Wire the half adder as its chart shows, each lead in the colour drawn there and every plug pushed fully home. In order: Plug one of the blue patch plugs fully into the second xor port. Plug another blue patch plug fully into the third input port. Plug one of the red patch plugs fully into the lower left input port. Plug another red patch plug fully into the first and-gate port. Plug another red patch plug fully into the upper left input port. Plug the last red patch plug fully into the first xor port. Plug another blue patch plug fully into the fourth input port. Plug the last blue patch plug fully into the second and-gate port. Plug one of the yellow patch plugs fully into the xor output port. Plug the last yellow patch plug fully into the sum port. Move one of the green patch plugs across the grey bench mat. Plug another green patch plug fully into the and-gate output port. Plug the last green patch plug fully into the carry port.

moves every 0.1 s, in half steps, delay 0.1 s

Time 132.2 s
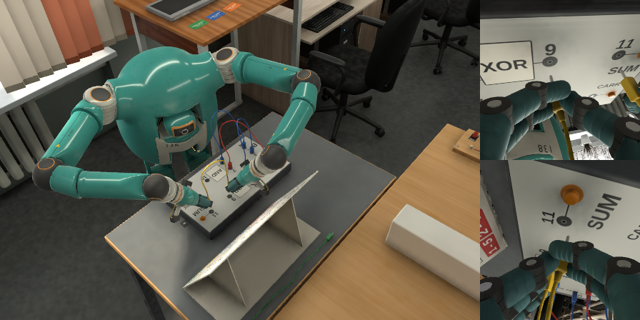C545 R461752455548579539418524552000t500491645i512499643m488512646e359702444 L479754470443579523437476426000t500508645i512501643m488488647e543694524

L502498501
hold
L502500501
hold
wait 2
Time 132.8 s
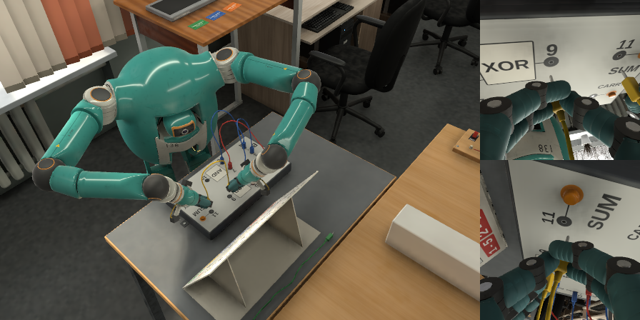C545 R461752455548579539418524552000t500491645i512499643m488512646e358702444 L480754470443579523437476426000t500508645i512501643m488488647e543694524

R505508494 L497508496
R510516489 L495516496497500501500
R506518492 L497518496
R504514497 L501514498497500501500
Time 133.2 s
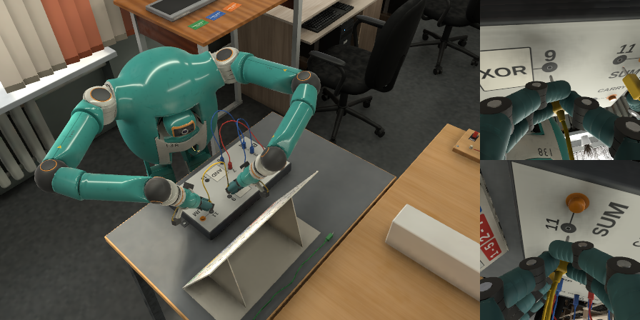C545 R462755454548579539418524552000t500491645i512499643m488512646e360703443 L479756470443579523437475427000t500508645i512501643m488488647e543695524

R500510500 L500512500
R500508500 L499510502
R500508500 L500510500
R500510500 L500510500
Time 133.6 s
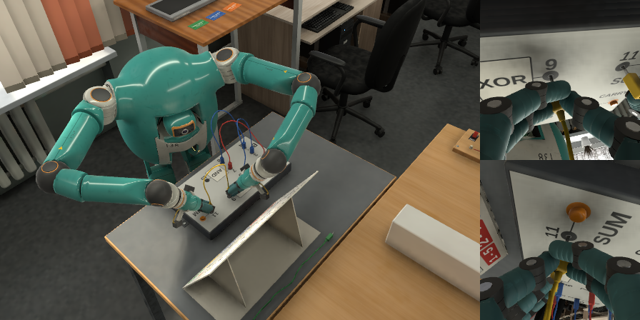C545 R462757454548579539418524552000t500491645i512499643m488512646e360705443 L479759469443579522437474427000t500508645i512501643m488488647e543696524

hold
Rt500511495i500497498 Lt500487494i500504498m500520490
Rt500514493i500495497m500482491 Lt500484492i500506497m500522489
Rt500517492i500493496m500479490 Lt500482491i500508496m500524488
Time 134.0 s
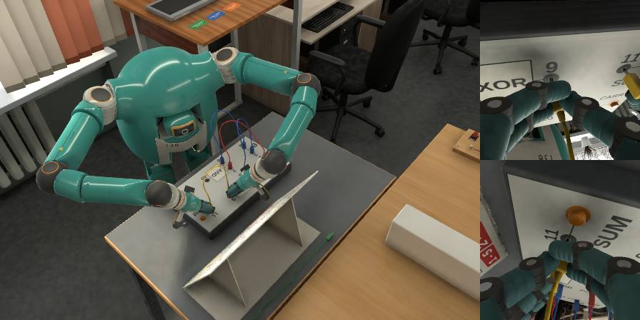C545 R462757453548579539418524552000t500491645i512499643m488511646e360705443 L479759469442579522437474427000t500508645i512501642m488488646e543697524

Rt500520489i500490495m500476488 Lt500478488i500510495m500527486
R499506502t500523487i500489493m500474486 L500506500t500475486i500511494m500529484
R498510504t500524486i500489493m500473485 L501508503
R500516504 L499514502i500510494
